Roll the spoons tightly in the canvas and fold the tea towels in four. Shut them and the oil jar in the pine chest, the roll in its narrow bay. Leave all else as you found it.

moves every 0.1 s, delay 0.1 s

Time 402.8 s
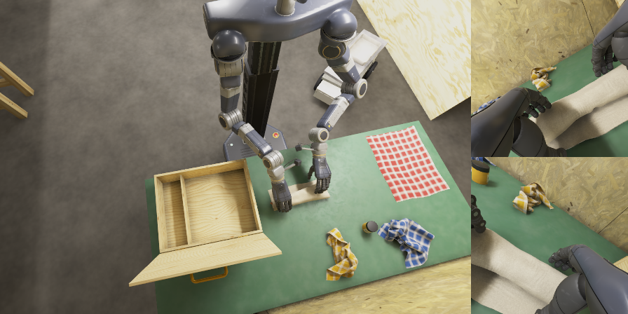C567 R560794318516599496525492404090t515494625i521599625m504599625r488600622l472599605e495758406 L594792335493592462476536590073t515495625i521408626m504408625r488411622l472409608e641745440

R504503498 L502501501495501499500t500499500i500504500m500504500
R505504499 L502501502495501499500t500497500i500501500m500501500r500502500l500502500
R504504499501500499500 L502500502494501498500t500492500i500503500m500502500r500501500l500501500
R504503499 L501500501495500499500t500499500i500501500m500501500
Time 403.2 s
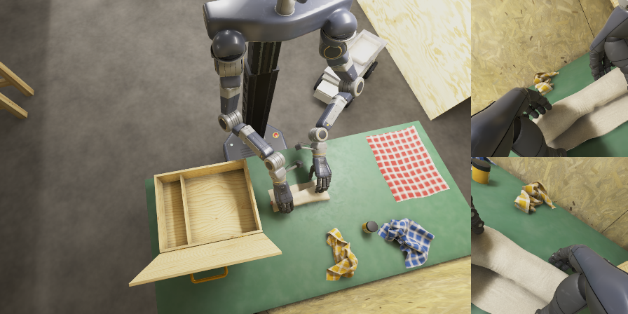C567 R562795317516599496525492404090t515494625i521599625m504599625r488600622l472599605e495758403 L596792335494589454478543587067t515493625i521411626m504411625r488413622l472412609e639747444

L500500501497500500500t500495500i500504500m500503500l500499500
R500500500 L500500501t500503500i500501500m500502500
L500500501
hold
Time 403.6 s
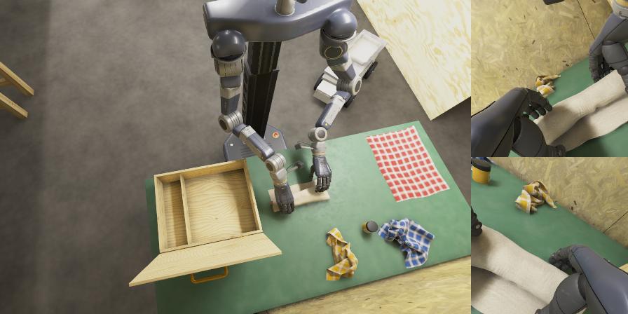C567 R563796317517599497525493404090t515494625i521599625m504599625r488600622l472599605e495757402 L596792335494587451479547586062t515491625i521414626m504414625r488413622l472411609e638748447

hold
R500501501
R500502501
R500503501
R500503501
